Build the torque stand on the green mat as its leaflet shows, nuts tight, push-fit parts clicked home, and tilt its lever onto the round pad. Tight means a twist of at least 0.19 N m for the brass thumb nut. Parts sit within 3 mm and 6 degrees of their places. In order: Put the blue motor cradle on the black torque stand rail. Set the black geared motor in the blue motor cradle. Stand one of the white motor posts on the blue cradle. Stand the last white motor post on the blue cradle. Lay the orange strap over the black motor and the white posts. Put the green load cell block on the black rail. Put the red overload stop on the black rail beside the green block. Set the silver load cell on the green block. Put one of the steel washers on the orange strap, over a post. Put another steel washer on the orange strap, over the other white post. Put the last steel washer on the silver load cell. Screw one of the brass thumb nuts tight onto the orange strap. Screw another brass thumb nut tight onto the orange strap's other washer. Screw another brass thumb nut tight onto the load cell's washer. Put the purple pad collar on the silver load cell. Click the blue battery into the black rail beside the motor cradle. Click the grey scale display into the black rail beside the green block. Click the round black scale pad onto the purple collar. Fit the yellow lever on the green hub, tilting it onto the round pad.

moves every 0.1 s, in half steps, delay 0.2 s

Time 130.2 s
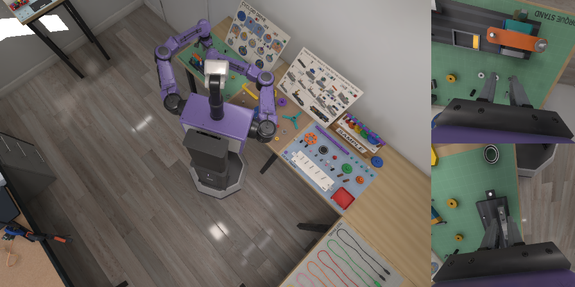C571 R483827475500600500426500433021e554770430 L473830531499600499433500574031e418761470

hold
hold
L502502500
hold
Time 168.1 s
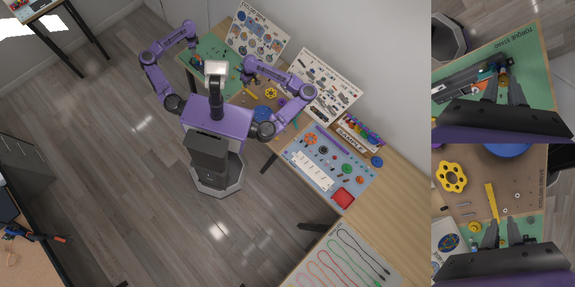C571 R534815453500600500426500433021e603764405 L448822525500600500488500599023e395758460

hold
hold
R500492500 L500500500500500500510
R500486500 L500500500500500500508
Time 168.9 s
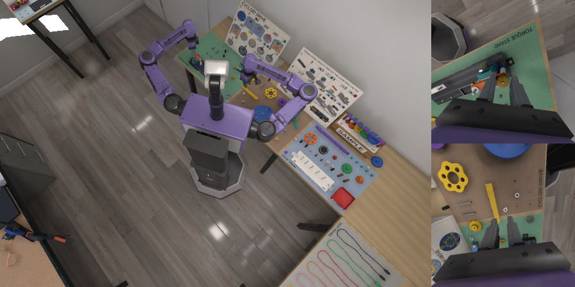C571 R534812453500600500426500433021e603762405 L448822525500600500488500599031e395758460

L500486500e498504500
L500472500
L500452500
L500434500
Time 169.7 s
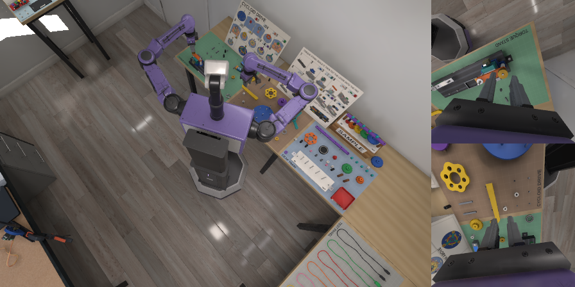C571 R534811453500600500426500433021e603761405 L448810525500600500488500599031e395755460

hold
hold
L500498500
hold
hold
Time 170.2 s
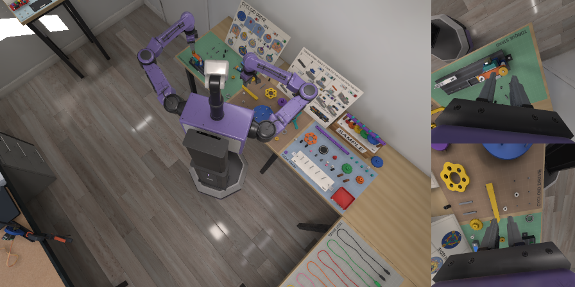C571 R534811453500600500426500433021e603761405 L448808525500600500488500599031e395754459

hold
B499500497
B495500488
R500500498 B490500474
L502498496 B485501460
R503498494 L504496496 B480501448
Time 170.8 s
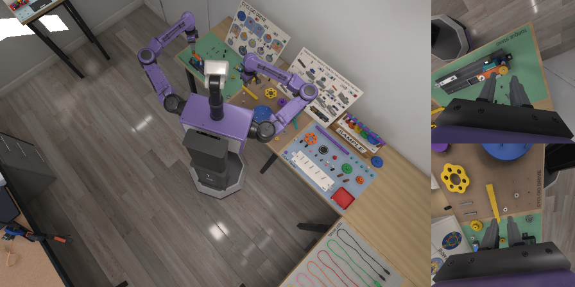C571 R536811451500600500424500435021e604761399 L451809525500600500491500600031e398754461

B477501439
L502498498 B474502433
R500500498 L502500500500502500500 B472502427
L502500498 B471502426
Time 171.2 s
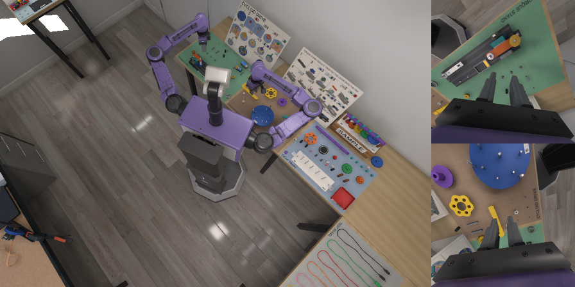C571 R546811433500600500415500448021e605761368 L475808520500600500507500600031e413754466

B472502427
B473502430
B475502436
B478501444
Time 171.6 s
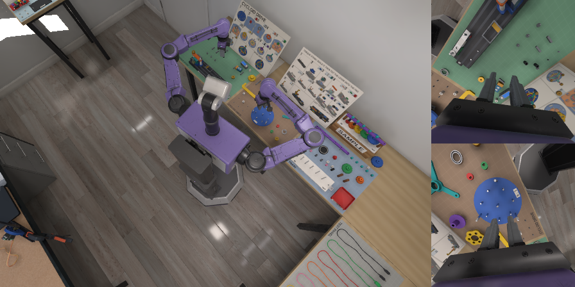C571 R556811403500600500404500471021e598762330 L509808504500600500532500595031e433754468

L498500502 B482501455
B486501466
R500500504 B492500478
L498502504
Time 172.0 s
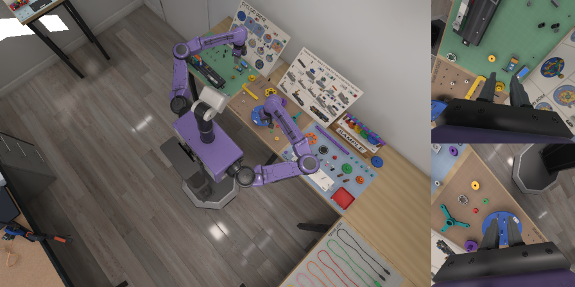C571 R558811386500600500401500484021e589762307 L524808493500600500545500590031e446754467

L498502504500498500500
hold
hold
hold
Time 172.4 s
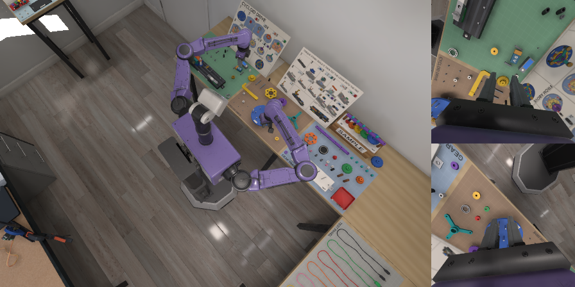C571 R558811383500600500401500486021e588761305 L527808491500600500546500589031e447754467

hold
hold
R500500502
hold
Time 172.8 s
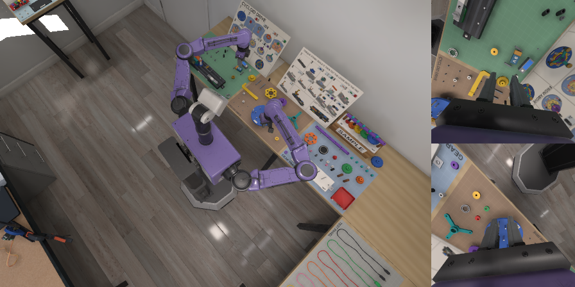C571 R558811383500600500401500486021e588761305 L527808491500600500546500589031e446754467

hold
L498500498
L494508497500494500500
L486520495500486500503
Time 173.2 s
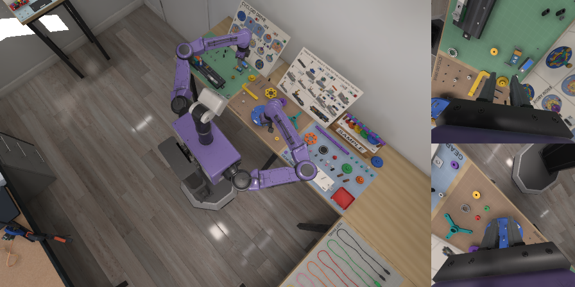C571 R558811383500600500401500486021e588761305 L527808491500600500546500589031e447754467

L475536489500472500500
L463548484500462500506
L456558481500456500500
L454566481500452500500
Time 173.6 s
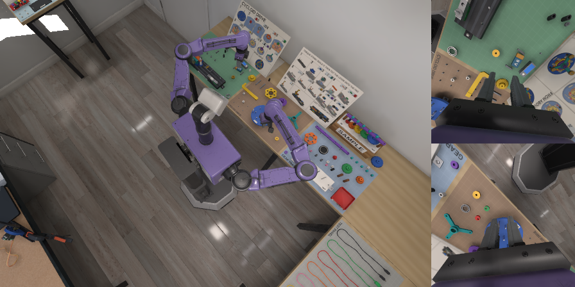C571 R558811383500600500401500486021e588761305 L523814489500600500532500595037e443755467

L457582484500456500500
L465596484500462500500
L475596489500474500500e482530502
L487580493e494532503
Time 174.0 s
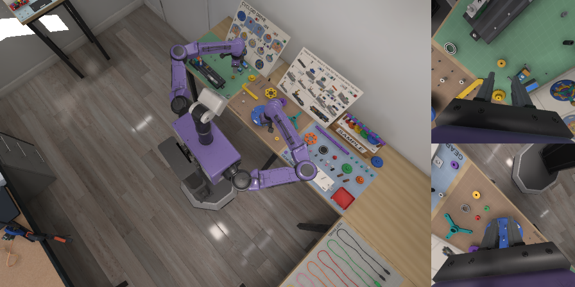C571 R558811383500600500401500486021e588761305 L517825487500600500511500599037e436758467

L492552497e496520502
hold
L498510500
hold
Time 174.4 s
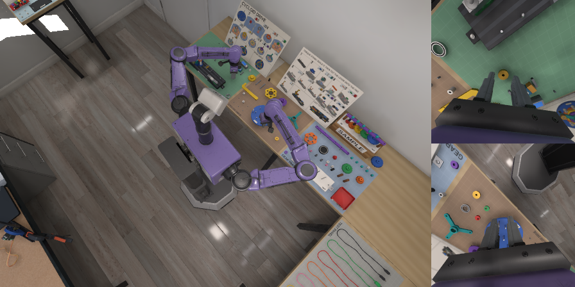C571 R558811384500600500401500486021e588761305 L515835486500600500505500600037e435762468

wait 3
L502510500
L502522500
L502532500
L500532500
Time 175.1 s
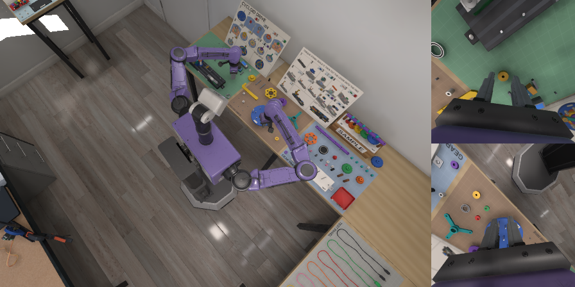C571 R558811383500600500401500486021e588761305 L515837486500600500505500600037e436762468

L500524500
L500516500
hold
L500504500
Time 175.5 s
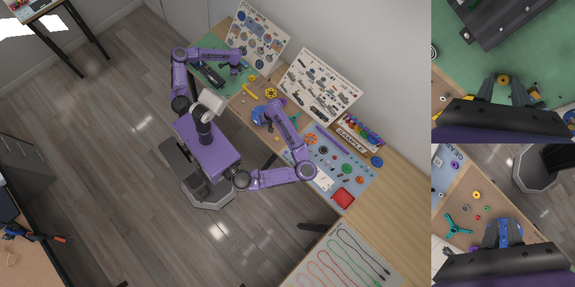C571 R558811384500600500401500486021e588761305 L516841486500600500505500600037e437763468

hold
L500500500498500500477
hold
hold
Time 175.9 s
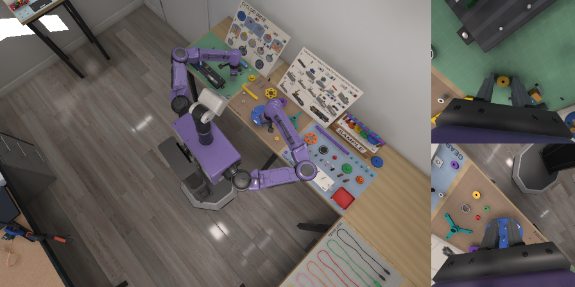C571 R558811383500600500401500486021e588761305 L516842486500600500505500600024e437763468

hold
L498496500
L496480500
L487460505502496500500
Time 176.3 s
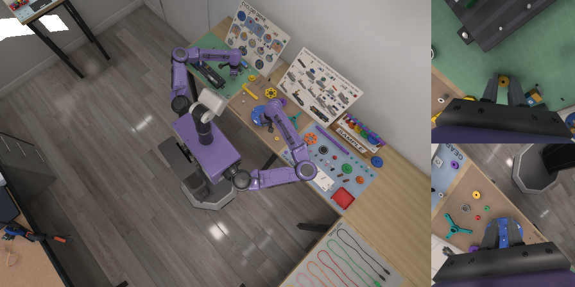C571 R558811383500600500401500486021e588761305 L515841486500600500505500600024e437763468

L460444520500482500500
L426436537500468500500
L399438550500456500500
L384442559500452500500
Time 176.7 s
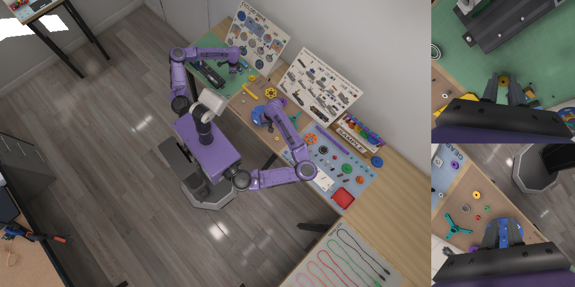C571 R558811383500600500401500486021e588761305 L509833490501600500495500600024e431762467

L377446562500448502500
L377448562498448502500
L377450562500448502500
L375450562500448502500
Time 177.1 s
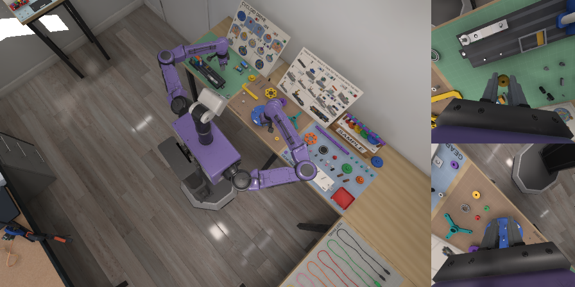C571 R558811383500600500401500486021e588762305 L490824500501600500468500595024e416764463

L375452562500446502500
L379458560500448502500
L398474552500456502500
L422488540500466502500
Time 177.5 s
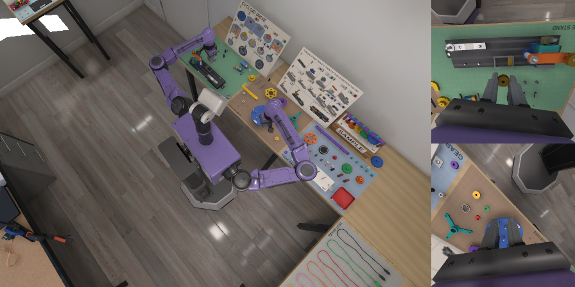C571 R558811383500600500401500486021e588762305 L471817509501600500443500582024e406769458

L451498525
hold
hold
L496500502500498500500
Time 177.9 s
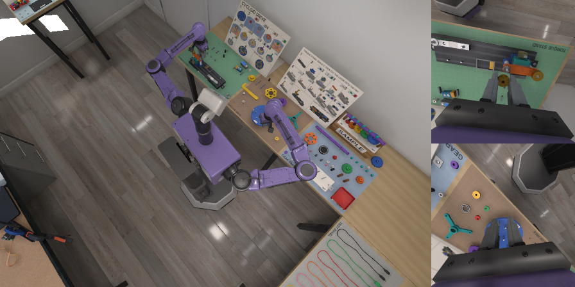C571 R558811384500600500401500486021e588762305 L463816513500600500434500575024e403771456

hold
hold
hold
L496500496
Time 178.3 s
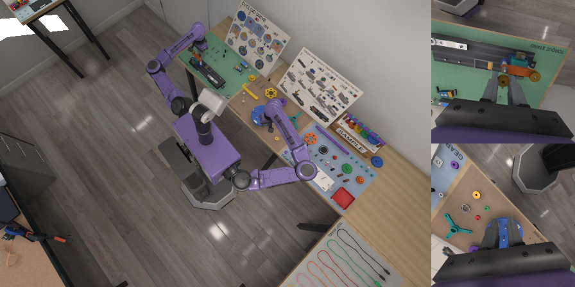C571 R558811384500600500401500486021e588761305 L462816514500600500433500574024e402771456

L493500493
L491502493
L489502493e487502493
L491504493e491500493
L491504493
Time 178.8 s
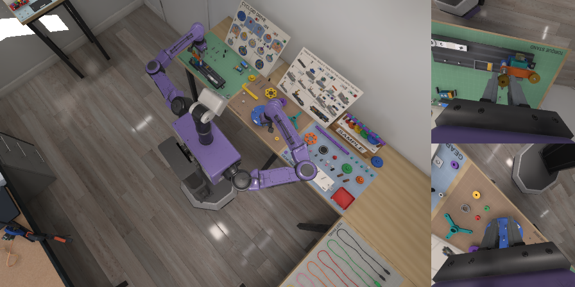C571 R558811383500600500401500486021e588761305 L461817513500600500433500574024e401772455

L494506495
L496508498
L498510498
L500512498
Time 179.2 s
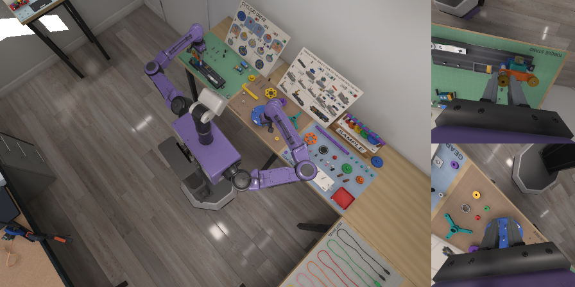C571 R558811383500600500401500486021e588761305 L460817512500600500433500574024e400773454

L500512500
L500512500
L500510500
L500510500
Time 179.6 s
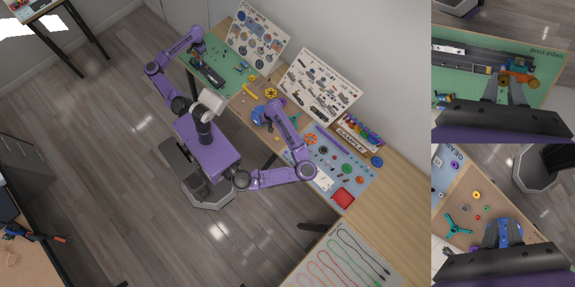C571 R558811383500600500401500486021e588761305 L460820512500600500433500574024e400773454

hold
hold
hold
L500502498500546500500
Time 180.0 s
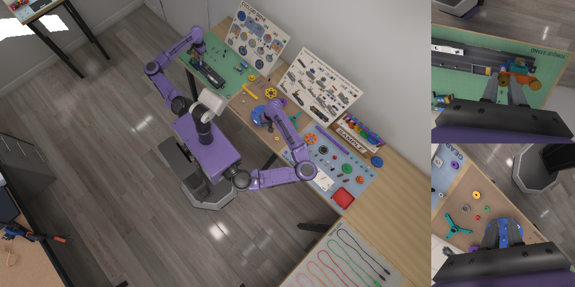C571 R558811383500600500401500486021e588761305 L460820512500600500433500574024e400773454

L500502498500592500500
L500502498500630500500
L498502498500646500500
L498502498500652500500
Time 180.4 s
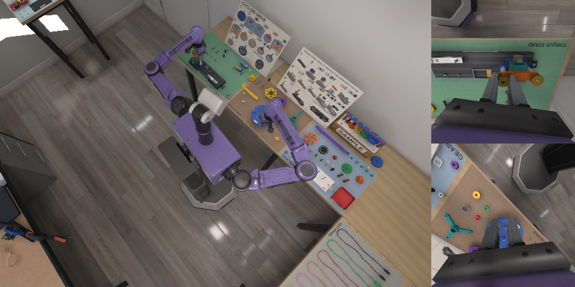C571 R558811383500600500401500486021e588761305 L460820512500600500464500593024e400773454

L498502500500652500500
L498502500500654500500
L498502500500654500500
L498502500500654500500
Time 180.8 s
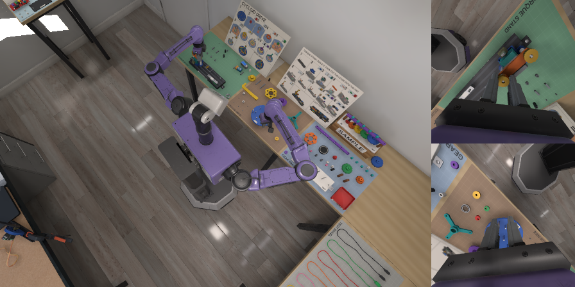C571 R558811383500600500401500486021e588761305 L460821512500600500554500584024e400773454

L498502500500644500510
L500502500500606500504
L500502500500562500500
hold
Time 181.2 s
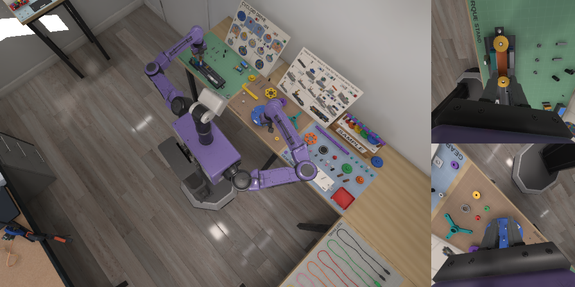C571 R558811383500600500401500486021e588761305 L460821512500600500594500533028e400774454

L500498500
L496498500
L492498495
L496498480
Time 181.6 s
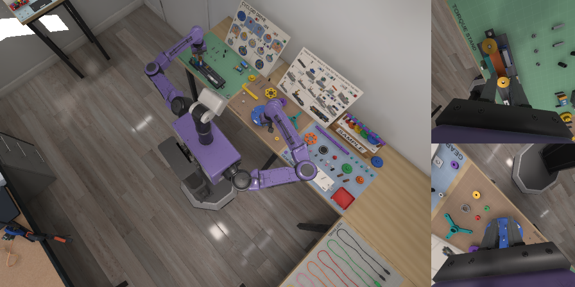C571 R558811383500600500401500486021e588761305 L460821512500600500598500522028e400774454

L504498464
L511498467
L516498485
L507500529
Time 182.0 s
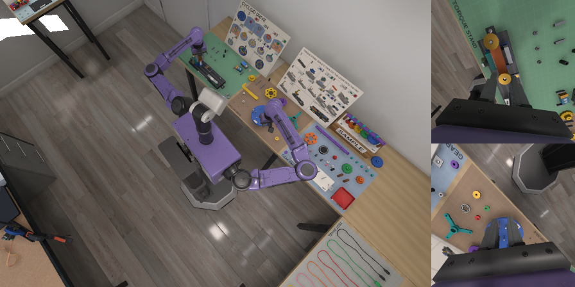C571 R558811383500600500401500486021e588761305 L460821508500600500598500522028e398776452

L493502568
L481502564
L480500536
L492500479
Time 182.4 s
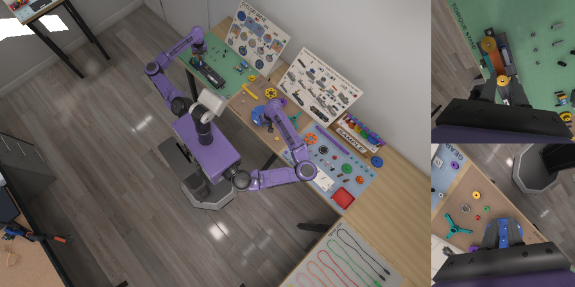C571 R558811384500600500401500486021e588761305 L459821515500600500598500522028e401773455

L506498436
L519498436
L520498464500500500500
L508498521
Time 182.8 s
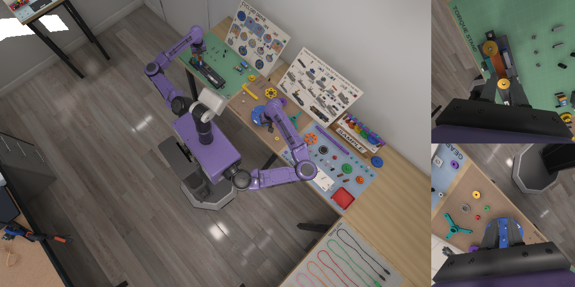C571 R558811384500600500401500486021e588761305 L460821509500600500598500522028e399775453

L494502564
L481502564
L480500534500498500500
L494500479500486500500
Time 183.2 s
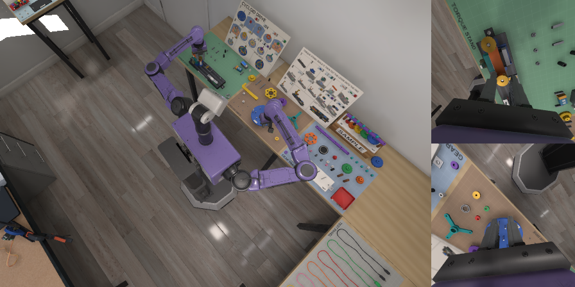C571 R558811384500600500401500486021e588761305 L459821515500600499598500522028e401773455

L510498437502472500500
L524498438502460500500
L525498470500456500500
L502500522498454500500
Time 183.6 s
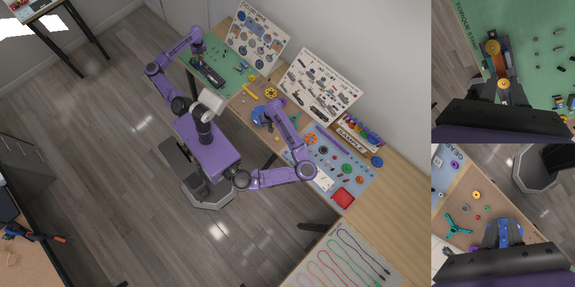C571 R558811383500600500401500486021e588761305 L461821508500600501593500536028e399775453

L476502558498452500500
L461502552500452500500
L468502523500452500500
L502500478500454500500
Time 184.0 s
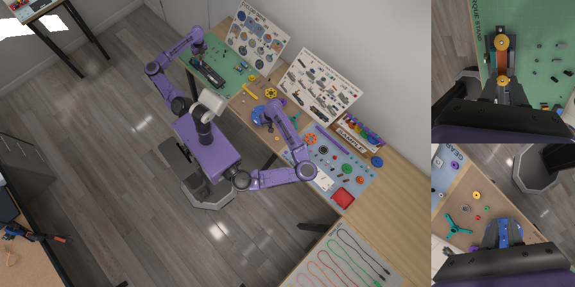C571 R558811383500600500401500486021e588761305 L459821514500600499583500556028e401773454

L539498450500454500500
L550498459502454500500
L538498486500452500500
L492500519500452500500
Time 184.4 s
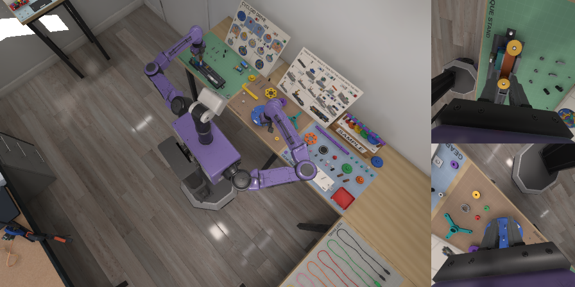C571 R558811383500600500401500486021e588761305 L462821510500600500563500577028e400774454

L450502537500452500500
L439502526500454500500
L459502504500454500500
L512500483500454500500
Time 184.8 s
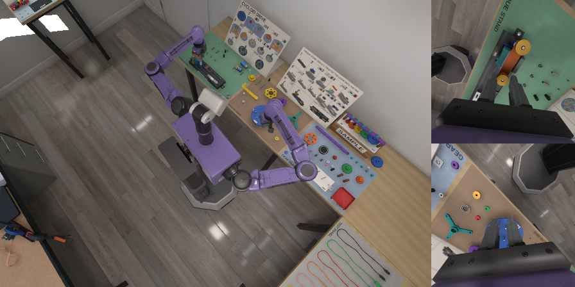C571 R558811384500600500401500486021e588761305 L457821513500600500541500591028e399774453

L559498474500456502500
L565498476500468500500
L546498484500482500500
hold
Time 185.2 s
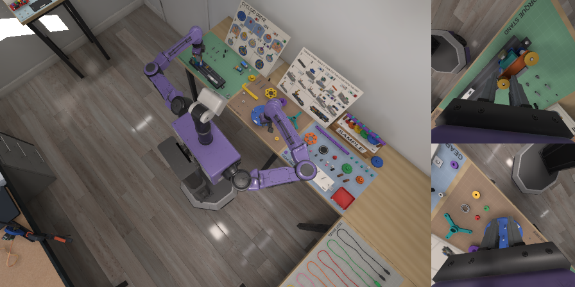C571 R558811384500600500401500486021e588761305 L462821511500600500522500598029e400773454

hold
hold
hold
L501500508500486500500
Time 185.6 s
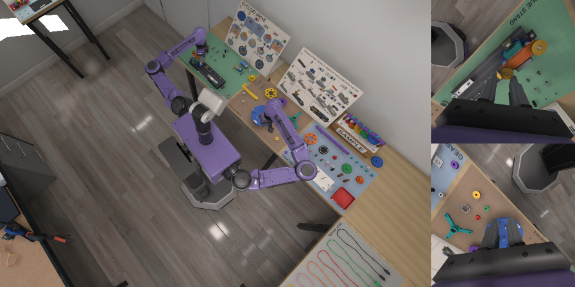C571 R558811384500600500401500486021e588761305 L465821510500600500518500598028e401772455

L496500518500470500500
L462500518500460500500
L431500511498454500500
L432500495500454500500
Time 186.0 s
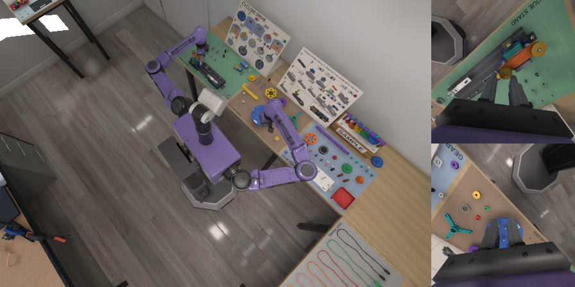C571 R558811383500600500401500486021e588761305 L464821512500600500506500600028e402772455

L463500484500452500500
L519500492500454502500
L563500508500452502500
L562500522500454502500
